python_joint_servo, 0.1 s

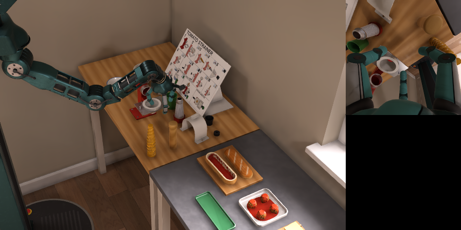R joints 12 50 77 27 -93 152, 648 -65 1052, 1 7 -100, -89 -45 -4, 79, tips 0 -50 152, 41 23 152, -41 23 152. Torso joints 704. Base. Camera 218 -1660 2335, 22 74 -63, 96 -29 0
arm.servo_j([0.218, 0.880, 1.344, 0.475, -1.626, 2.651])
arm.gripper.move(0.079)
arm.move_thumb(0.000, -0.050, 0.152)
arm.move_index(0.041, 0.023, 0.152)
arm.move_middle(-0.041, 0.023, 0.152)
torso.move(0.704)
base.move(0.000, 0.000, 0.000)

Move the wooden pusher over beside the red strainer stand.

arm.servo_j([0.318, 0.937, 1.219, 0.485, -1.538, 2.691])
arm.gripper.move(0.072)
arm.move_thumb(0.000, -0.046, 0.152)
arm.move_index(0.037, 0.021, 0.152)
arm.move_middle(-0.037, 0.021, 0.152)
